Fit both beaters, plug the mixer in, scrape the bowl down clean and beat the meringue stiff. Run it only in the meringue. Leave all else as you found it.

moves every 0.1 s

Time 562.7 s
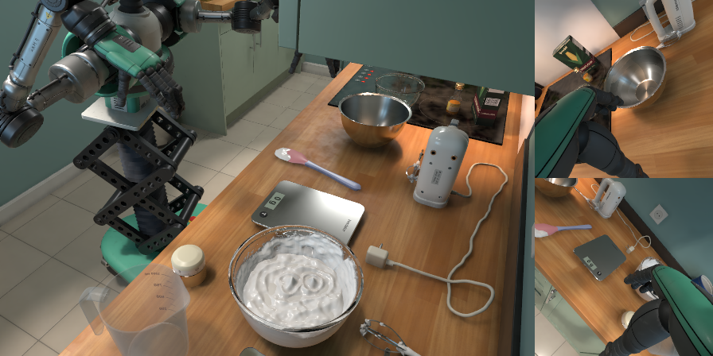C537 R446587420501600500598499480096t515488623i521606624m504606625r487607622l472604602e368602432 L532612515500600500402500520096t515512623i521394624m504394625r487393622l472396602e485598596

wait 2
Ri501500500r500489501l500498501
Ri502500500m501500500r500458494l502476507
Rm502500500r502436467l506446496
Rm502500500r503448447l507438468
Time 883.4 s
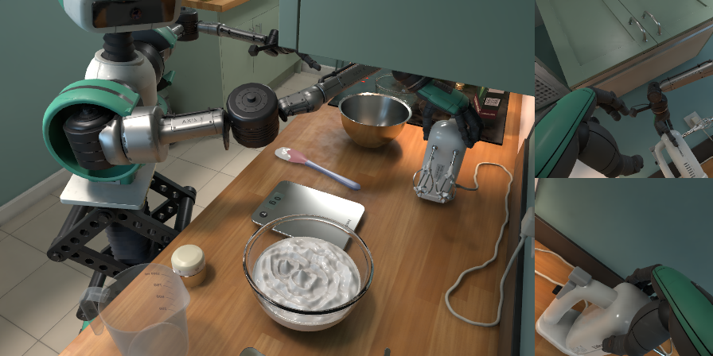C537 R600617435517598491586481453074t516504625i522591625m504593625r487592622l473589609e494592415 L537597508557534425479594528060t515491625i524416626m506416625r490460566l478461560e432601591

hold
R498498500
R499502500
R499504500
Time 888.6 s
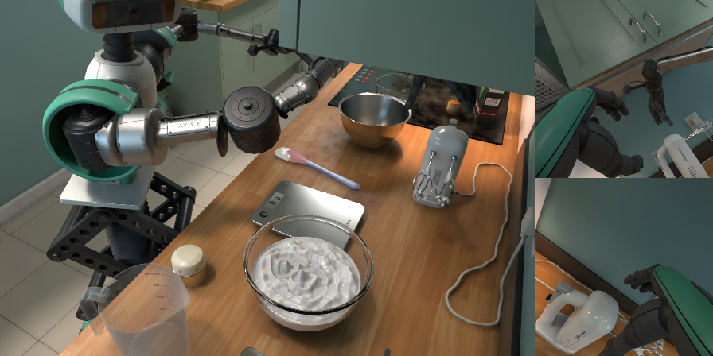C537 R589597437522597491587477457096t515488623i521605625m504607625r487607622l472604602e494590404 L536597508557534425480594528060t515491625i524416626m506416625r490460566l478461560e432602591

R460485498
R459485498
R458485498
R461486498
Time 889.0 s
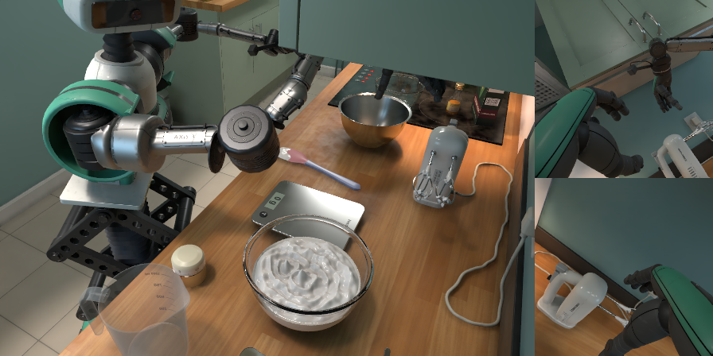C537 R571591436522597491587476457096t515488623i521605625m504607625r487607622l472604602e493592394 L536597508557534425480594528060t515491625i524416626m506416625r490460566l478461560e432602591

R468488499e497496488
R478492499
R490496500
hold
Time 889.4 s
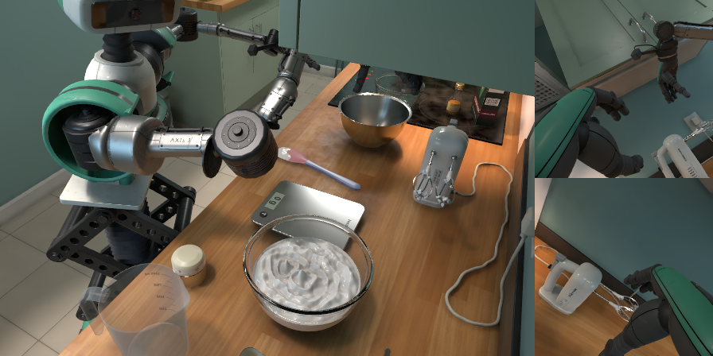C537 R561587436521597491587477457096t515488623i521605625m504607625r487607622l472604602e492592390 L536597508557534425480594528060t515491625i524416626m506416625r490460566l478461560e432602591

hold
hold
hold
hold
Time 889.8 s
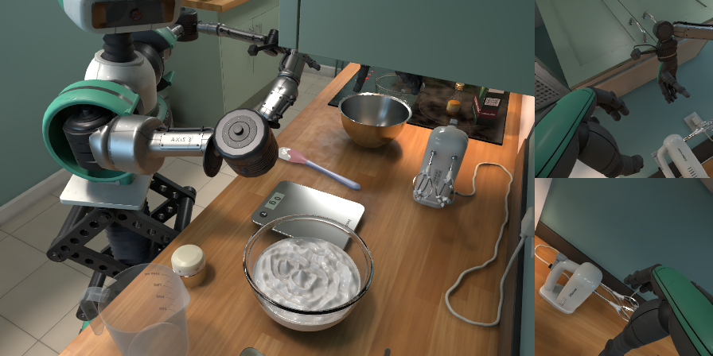C537 R561587436521597491587477457096t515488623i521605625m504607625r487607622l472604602e492591390 L536597508557534425479594528060t515491625i524416626m506416625r490460566l478461560e432602591

hold
hold
hold
hold
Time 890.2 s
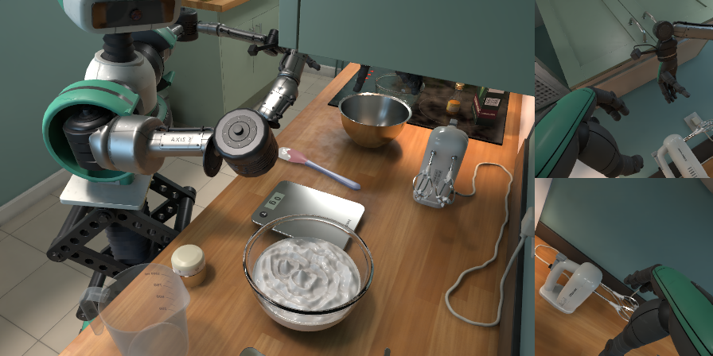C537 R562587436521597491587477457096t515488623i521605625m504607625r487607622l472605602e492591390 L536597508557534425479594528060t515491625i524416626m506416625r490460566l478461560e432602591

hold
hold
hold
hold
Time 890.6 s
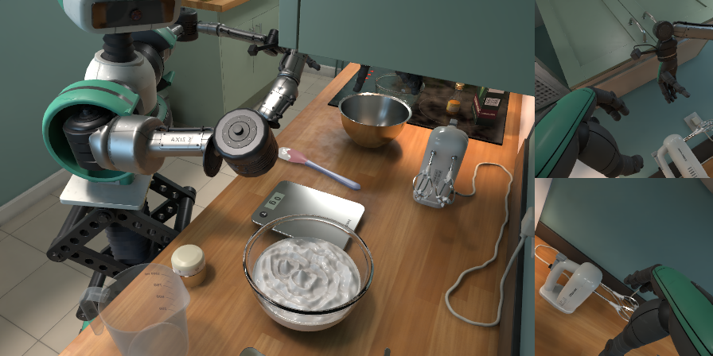C537 R561587436521597491587477457096t515488623i521605625m504607625r487607622l472605602e492591390 L536597508557534425479594528060t515491625i524416626m506416625r490460566l478461560e432602591

hold
hold
hold
hold
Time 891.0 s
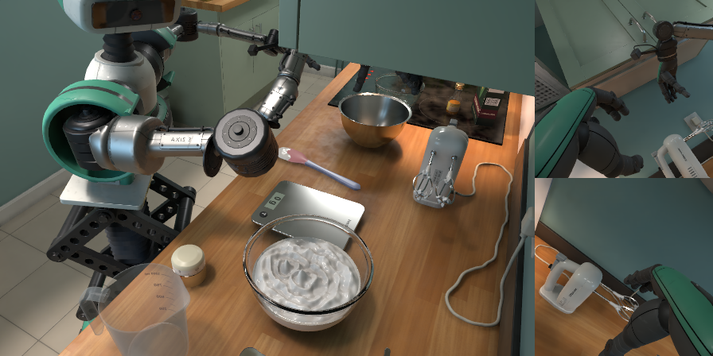C537 R561587436521597491587477457096t515488623i521605625m504607625r487607622l472605602e492591390 L536597508557534425479594528060t515491625i524416626m506416625r490460566l478461560e432602591

done
